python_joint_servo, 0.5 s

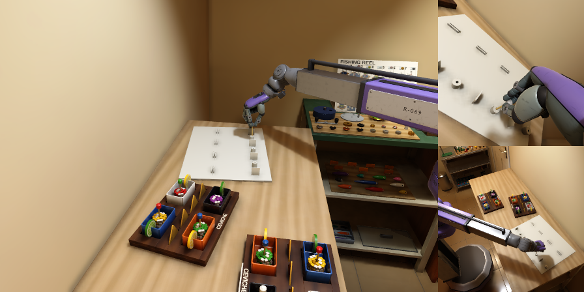R joints 44 87 238 32 -67 -62, 675 -461 87, 0 0 -100, 98 19 0, 3, tips 15 37 122, 23 53 121, 6 59 124, -8 28 68, -17 30 58. Torso joints 687. Base. Camera 536 736 599, 20 -86 -46, -97 -23 1
arm.servo_j([0.765, 1.516, 0.238, 0.565, -1.170, -1.085])
arm.gripper.move(0.003)
arm.move_thumb(0.015, 0.037, 0.122)
arm.move_index(0.023, 0.053, 0.121)
arm.move_middle(0.006, 0.059, 0.124)
arm.move_ring(-0.008, 0.028, 0.068)
arm.move_little(-0.017, 0.030, 0.058)
torso.move(0.687)
base.move(0.000, 0.000, 0.000)

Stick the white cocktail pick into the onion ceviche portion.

arm.servo_j([0.691, 1.599, 0.196, 0.507, -1.183, -0.932])
arm.gripper.move(0.000)
arm.move_thumb(0.014, 0.045, 0.119)
arm.move_index(0.023, 0.052, 0.120)
arm.move_middle(0.006, 0.050, 0.121)
arm.move_ring(-0.008, 0.029, 0.063)
arm.move_little(-0.017, 0.031, 0.058)
